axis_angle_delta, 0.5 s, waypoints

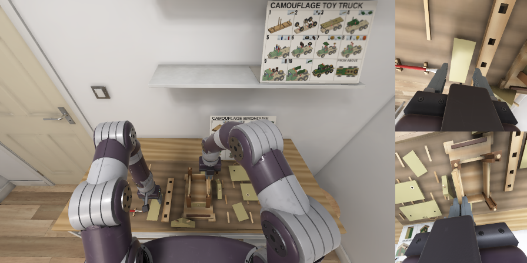R 419 -45 200, 0 0 -100, -1 100 0, 7. L 348 232 71, 0 0 -100, -3 -100 0, 60. Base. Camera 25 2 865, 73 1 -69, 2 -100 0

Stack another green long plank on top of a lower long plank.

right position: 0.1 -0.1 -1.5; gripper: 0.0
left position: 0.0 0.0 0.0
base: 0.0 0.0 0.0
